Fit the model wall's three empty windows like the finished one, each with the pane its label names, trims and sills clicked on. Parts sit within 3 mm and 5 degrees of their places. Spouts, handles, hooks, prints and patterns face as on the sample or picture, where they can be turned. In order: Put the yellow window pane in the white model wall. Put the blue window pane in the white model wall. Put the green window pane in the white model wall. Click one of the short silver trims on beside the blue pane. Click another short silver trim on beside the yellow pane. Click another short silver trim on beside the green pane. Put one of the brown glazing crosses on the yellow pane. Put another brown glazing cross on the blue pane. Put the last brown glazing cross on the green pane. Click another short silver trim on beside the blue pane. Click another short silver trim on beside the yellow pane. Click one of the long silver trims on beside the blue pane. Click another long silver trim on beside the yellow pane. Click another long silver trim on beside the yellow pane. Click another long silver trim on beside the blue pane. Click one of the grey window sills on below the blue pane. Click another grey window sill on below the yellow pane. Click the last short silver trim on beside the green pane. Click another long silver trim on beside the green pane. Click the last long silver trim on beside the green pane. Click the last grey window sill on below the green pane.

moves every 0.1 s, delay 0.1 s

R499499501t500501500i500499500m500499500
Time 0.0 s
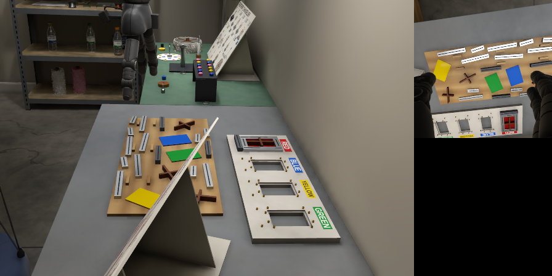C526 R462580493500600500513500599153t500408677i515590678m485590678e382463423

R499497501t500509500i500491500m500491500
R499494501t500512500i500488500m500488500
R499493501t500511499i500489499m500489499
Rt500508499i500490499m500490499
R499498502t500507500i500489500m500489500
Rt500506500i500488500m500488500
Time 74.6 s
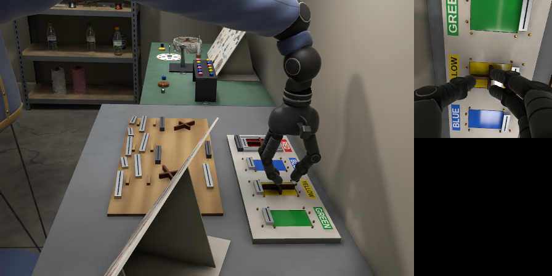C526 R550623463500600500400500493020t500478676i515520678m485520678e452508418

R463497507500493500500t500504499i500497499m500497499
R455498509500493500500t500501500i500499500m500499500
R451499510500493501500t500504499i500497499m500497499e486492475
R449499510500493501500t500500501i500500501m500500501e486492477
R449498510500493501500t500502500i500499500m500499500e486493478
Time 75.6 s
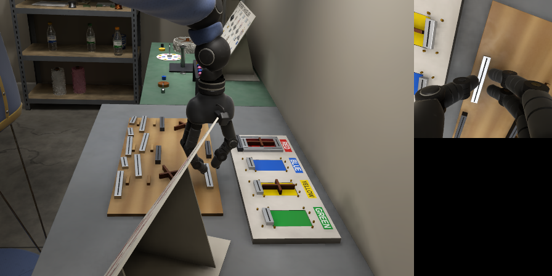C526 R503623472502600500405501468014t500481677i515518678m485518678e436498394

R459505508500494502500e495500492
R471505506500495501500e497502494
R482504504500496501500
R491502502
R497499502500499501500
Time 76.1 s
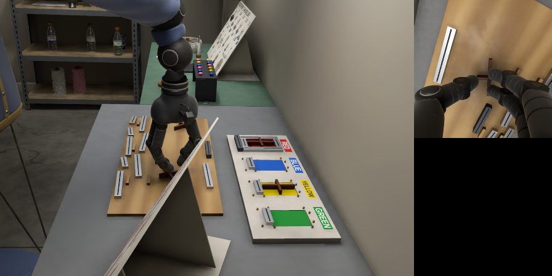C526 R484625476501600500409501458014t500481677i515518678m485518678e433497389

hold
hold
R500501500500498500500
R501504499500496500500
R501505500500497500500
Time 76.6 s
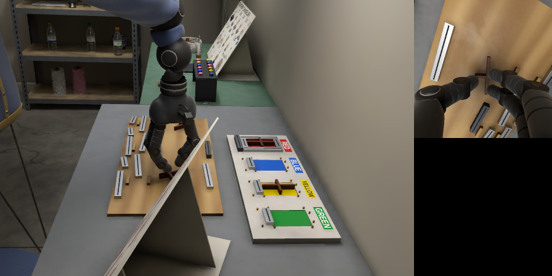C526 R484626476500600500410500457014t500481677i515518678m485518678e433498389

R500504501t500504500i500495500m500495500
R499503501t500505500i500494500m500494500
R499502501t500505500i500494500m500494500
Rt500505500i500499500m500494500
Rt500502499i500498499m500498499
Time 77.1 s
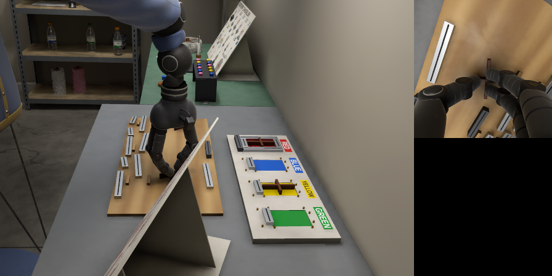C526 R484628476500600500411500454006t500485677i515513679m485513679e434499390

Rt500505498i500496498m500496498
Rt500509496i500493497m500493497
Rt500511495i500491496m500491496
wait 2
R499498501i500491497
R499495501
R499490501
R500486501500499500500
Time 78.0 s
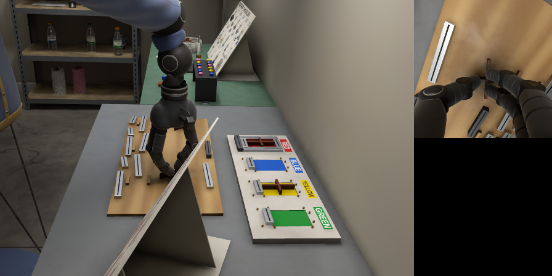C526 R484628476500600500411500454006t500485677i515513678m485513678e434499389

R503485502500495500500
R509486504500491500500
R519488507500487500500e504492513
R527491510500483500500e509493520
R534495512500481499500e513497524
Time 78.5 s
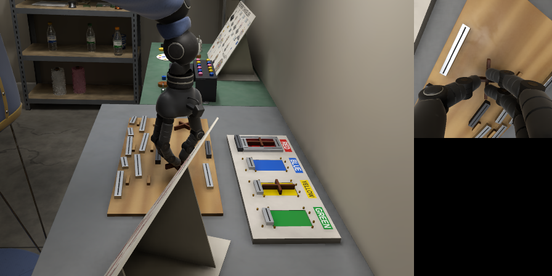C526 R489621477500600500418500443006t500485677i515513679m485513678e433495392

R538498513500481499500e515500526
R539499513500482499500e515501528
R538499513500482499500
R538498513500482499500
R539498513500482499500
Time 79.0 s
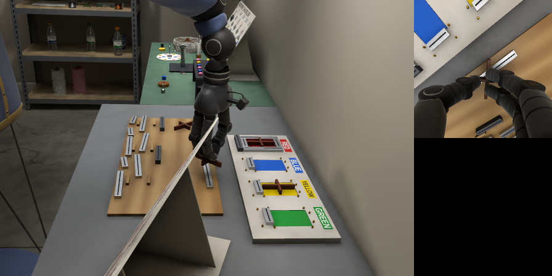C526 R510620483499600500443500418006t500485677i515513679m485513678e441493407

R539499513500481499500
R539500513500481499500
R539500513500482499500
R538500513500482498500e515512534
R534502512500482498500e515517529
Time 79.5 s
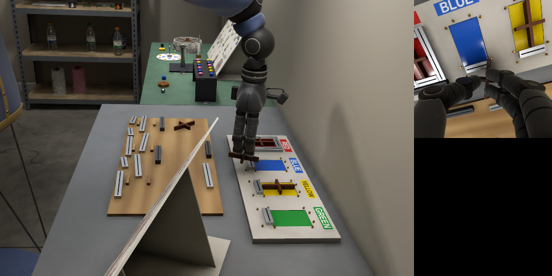C526 R532620489499600500475500403006t500485677i515513679m485513678e449495426

R530505510500482499500e515520527
R521506507500485499500e512519519
R512505504500489499500e509518509
R505502502500494499500e506513503
hold
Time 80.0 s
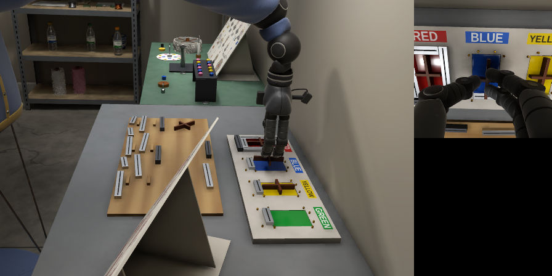C526 R546623493499600500504500400006t500485677i515513679m485513678e455503437

hold
hold
R499500502
R498501503
R498502503500499499500
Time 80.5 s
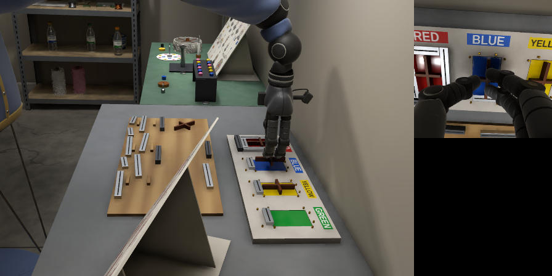C526 R547623494500600500506500400006t500485677i515513679m485513678e456504437

R499502502
R498503501
R498503501
R498503501
R498504501
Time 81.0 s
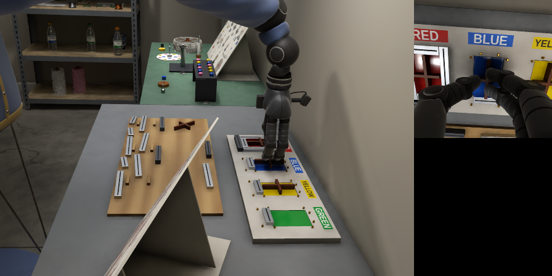C526 R546626494501600500507500400006t500485677i515513679m485513678e456505437

R499503501
R499499501
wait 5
R499498501
Rt500508496i500494497m500493497
R499497501t500502498i500499498m500499498
R499495501t500498500i500503500m500503500
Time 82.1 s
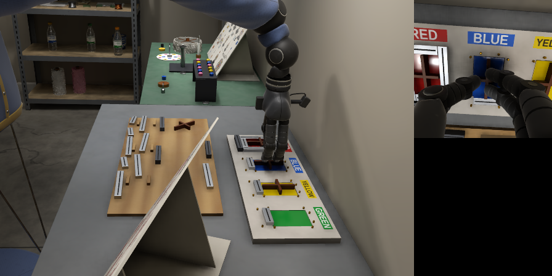C526 R546626494501600500507500400006t500485677i515513678m485513678e456505436

R499493501t500497500i500504500m500504500
R499491502t500496501i500504501m500504501
R495491505499498501500t500498500
R489492510499495501500i500501500m500501500
R480495519500492500500
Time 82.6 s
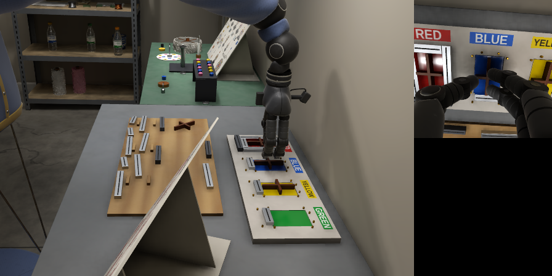C526 R545623495500600500508500400013t500481677i515517678m485517678e455503437

R472497526500490500500
R466498531500489500500
R462498536500489500500
R460499537500490500500
R461499537500490501500
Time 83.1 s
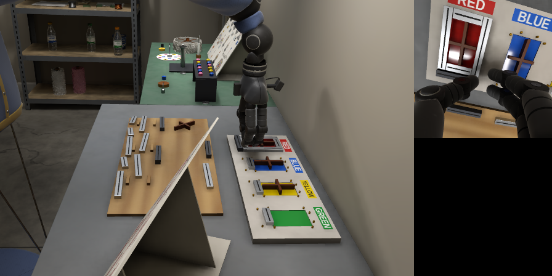C526 R530622509501600500526499403013t500482677i515517678m485517678e453498439

R461499536500489501500
R461499537500489501500
R461499537501490501500
R461499537501490501500
R461499536500489500500
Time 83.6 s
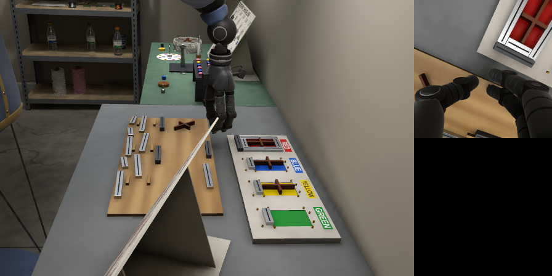C526 R509622530500600500545499411013t500482677i515517678m485517678e452494445

R461501536500489500500e500496522
R464503534500489501500e500498521
R469505529500490501500e501501520
R478505521500492501500
R486504513501494500500
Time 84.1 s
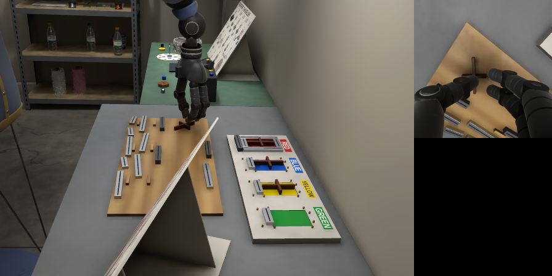C526 R490624548500600499562499421013t500482677i515517678m485517678e452491456

R493502506501497500500
hold
hold
hold
R499501501500499500500
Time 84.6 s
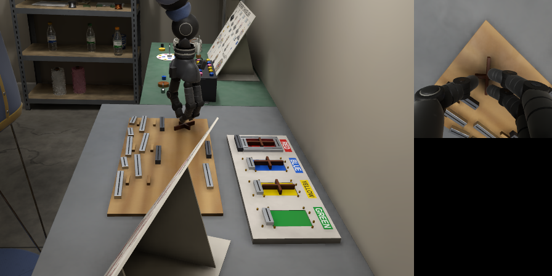C526 R487626551500600500566500425013t500482677i515517678m485517678e452492458

R498503501
R498505501
R499505501t500504500i500496500m500496500
R500503501t500505500i500495500m500495500
R500502501t500505500i500495500m500495500
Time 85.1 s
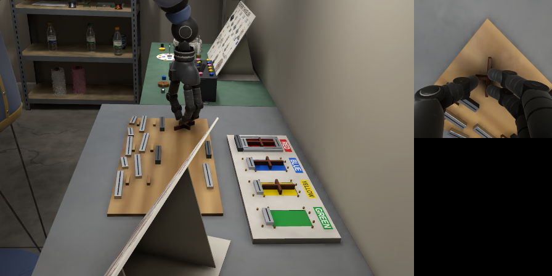C526 R487628551500600500567500426012t500482677i515517678m485517678e453493458

Rt500505500i500495500m500495500
Rt500502499i500498499m500498499
Rt500506497i500496498m500496498
Rt500509496i500493497m500493497
Rt500510496i500492497m500492497
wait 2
R498498501
R499495501
R499490501
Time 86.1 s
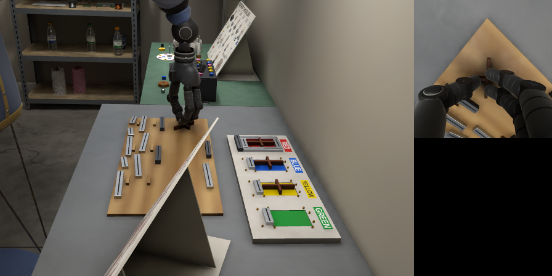C526 R487628551500600500567500426006t500485677i515513678m485513678e453493458

R500486500
R502485495500501500500
R506486489500503500500
R512489478500505500500
R518492468499507500500
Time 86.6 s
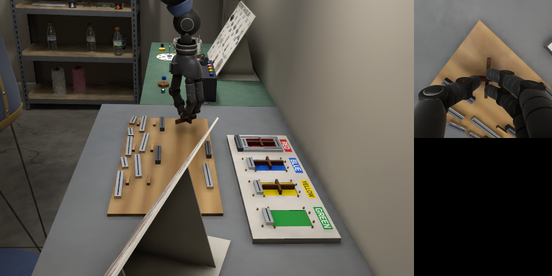C526 R489621548500600500564500424006t500485677i515513678m485513678e451490455

R523495460499508501500
R525497456500507500500
R525499454500507500500
R525499454500507500500e497502472
R526499455499507500500
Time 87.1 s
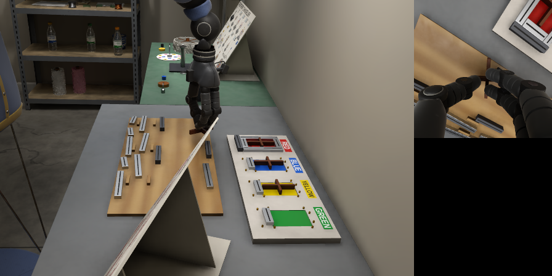C526 R501620524499600500553501415006t500485677i515513678m485513678e449490439

R526499455499507499500
R525499455499508499500
R526498454500508500500
R526499455500507500500
R526499455499507499500
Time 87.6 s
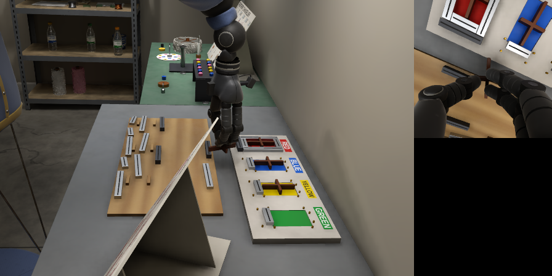C526 R516620498499600501541501409006t500485677i515513678m485513678e447491424

R526499455499507499500
R525499455499507500500
R526499454499507500500
R526498455499507499500e501514485
R526498455499507499500e502520482
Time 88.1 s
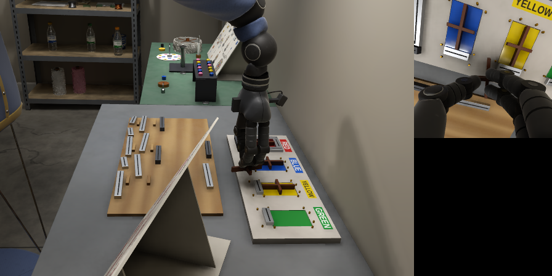C526 R530620472499600500528500404006t500485677i515513678m485513678e445494414

R526498454499508499500
R526499455500508499500
R525500456499507499500
R523503459499507500500
R520506466499507500500
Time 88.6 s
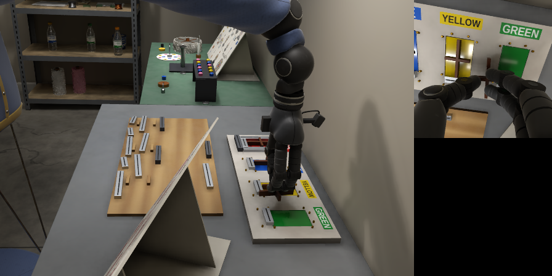C526 R544620446500600500514500401006t500485677i515513678m485513678e445502407

R514506475499506499500
R508504485499504499500
R503500494
R500499500
hold
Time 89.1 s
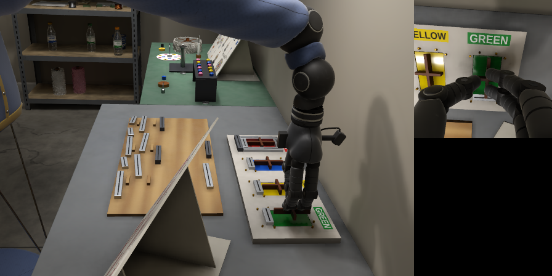C526 R550623436500600500507500400006t500485677i515513678m485513678e447506407

hold
hold
R498500502
R497501503500501500500
R498502502
R499503501
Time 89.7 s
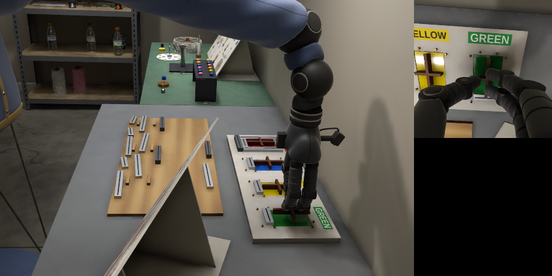C526 R549624437500600500506500400006t500485677i515513678m485513678e447506406

R499504501
R498503501
R498503501
R499503501
hold
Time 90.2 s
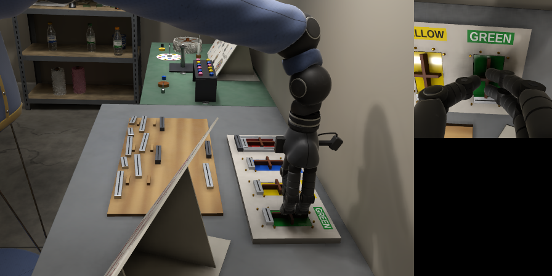C526 R549626437500600500506500400006t500485677i515513678m485513678e447508406

R499498501
hold
hold
hold
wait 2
Rt500509496i500493497m500493497
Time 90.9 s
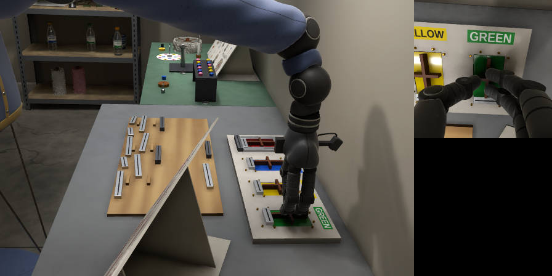C526 R549626437500600500506500400006t500485677i515513678m485513678e447508406

R499497501t500504497i500498498m500498498
Rt500498499i500502499m500502499
R499496501t500496500i500504500m500504500
R499493501
R498490502
R494490504500504499500
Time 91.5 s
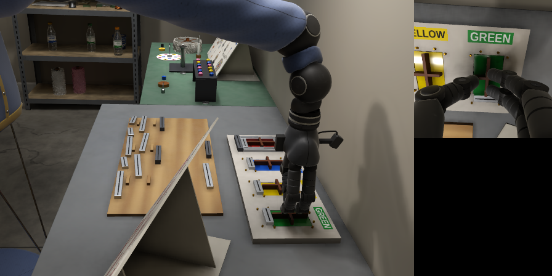C526 R549625437500600500506500400013t500482676i515517678m485517678e447507406

R487492507500509499500
R474496512500513500500
R464498518500516500500
R456498523500518500500
R452498525501518500500
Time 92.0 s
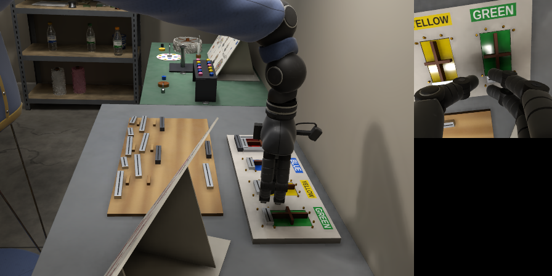C526 R537623443501600499484500401014t500481677i515517678m485517678e442505398

R450498526501518501500
R449498526501518501500e489501482
R450499526501517501500
R450499526501517501500
R450499526500518501500
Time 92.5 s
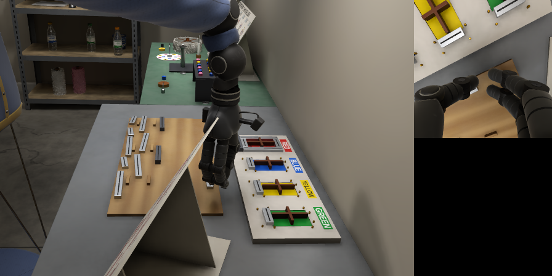C526 R510622457502600500452501412014t500481677i515517678m485517678e434504386

R449499526500518501500e496503492
R449500526501518501500e496502493
R450500526501518501500e497503494
R450499527501517501500e498493502
R450499527501517501500e498484508
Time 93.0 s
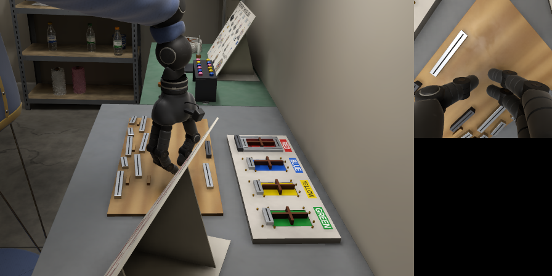C526 R483622471503600500425502434014t500481677i515517678m485517678e431505381

R449500526501518501500e500489508
R450501526501518501500e503498506
R454504524501518502500e507504507
R460508521501517502500e509506509
R471508515500514501500
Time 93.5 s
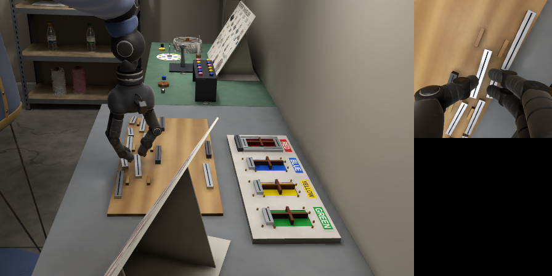C526 R458624485503600500407503462014t500481677i515517678m485517678e432500386

R482507510500510501500
R491503505501506501500
R497500502
R499499501
hold
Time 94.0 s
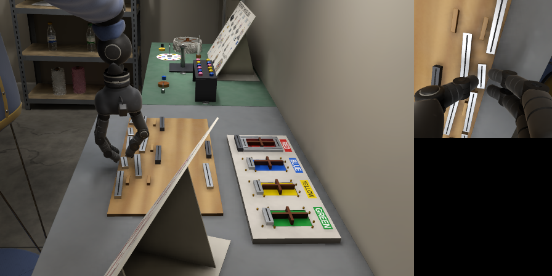C526 R451627488503600501403503475014t500481677i515517678m485517678e434501388

hold
R500501501
R500504502499499500500t500504500i500496500m500496500
R500505502t500505500i500495500m500495500
R500505501t500505500i500495500m500495500
R499504500t500505500i500495500m500495500
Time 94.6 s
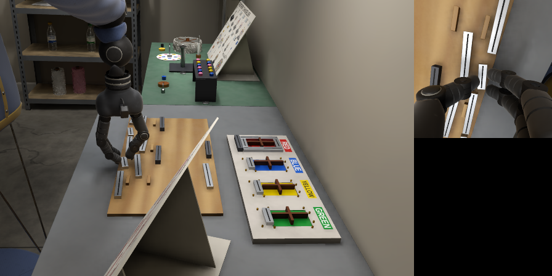C526 R452628489502600500404502474008t500484677i515515678m485515678e436502389

R499502501t500505500i500495500m500495500
R499500501t500505500i500495500m500495500
Rt500503499i500497499m500497499
Rt500508496i500493497m500493497
Rt500513493i500489495m500489495
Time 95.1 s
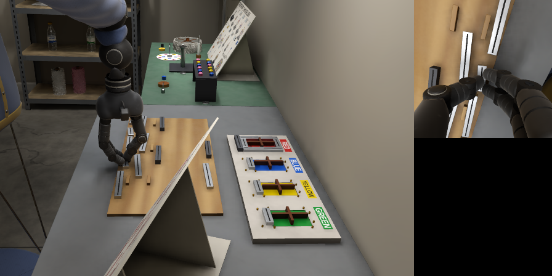C526 R452630488503600500404503474000t500491676i515508678m485508678e436503389

R499500501t500514493m500489495
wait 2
R499497501
R499495501
R499490501
R500486501
R505485501
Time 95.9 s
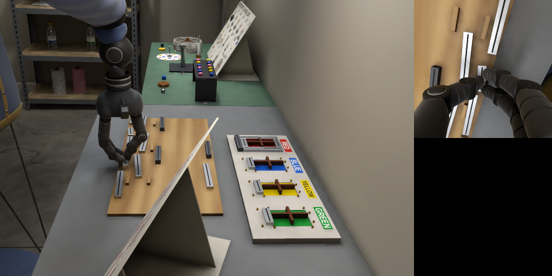C526 R452628488502600500403502474000t500491676i515508678m485508678e435502389

R512486502500501500500
R525488503500502500500e498495501
R537491503500503500500e502498505
R545495504500503500500e506502508
R550498504500502499500e509505511
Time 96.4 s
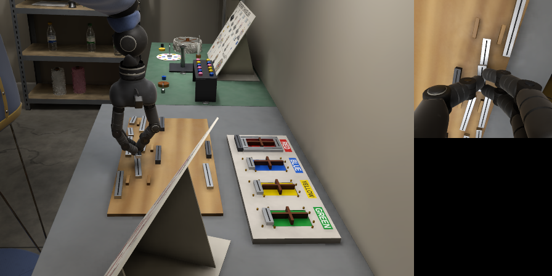C526 R460622489502600501403502476000t500491676i515508678m485508678e434499390

R551499504500502499500e511506513
R552498504500503499500e512505516
R552498504500503499500e512505518
R551499504500502499500e513507520
R552500504500502498500e514507521
